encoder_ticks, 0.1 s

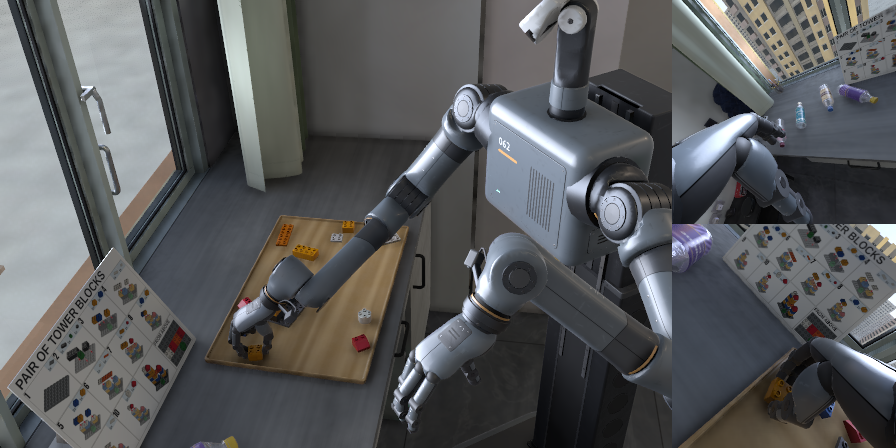R joints 17 28 -30 76 2 -55 58, 628 -288 28, 1 1 -100, 93 -36 1, 29, tips 17 21 124, 25 66 125, 6 66 125, -13 40 66. L joints 17 62 7 131 58 -97 36, 511 326 424, 0 0 -100, -100 0 0, 96, tips 17 13 122, 29 -106 123, 6 -107 125, -18 -107 121. Torso joints 735. Base. Camera 899 954 1240, -31 -76 -58, -91 42 -7
2244,2366,1708,2916,2071,1425,2707,29,17,21,124,25,66,125,6,66,125,-13,40,66,2238,2749,2131,3537,2706,943,2461,96,17,13,122,29,-106,123,6,-107,125,-18,-107,121,735,0,0,2048

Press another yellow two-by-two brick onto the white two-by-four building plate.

2234,2379,1724,2970,2079,1379,2702,11,20,55,113,24,50,120,6,54,119,-13,40,63,2237,2748,2132,3538,2707,942,2461,96,17,13,122,29,-106,123,6,-107,125,-18,-107,121,735,0,0,2048
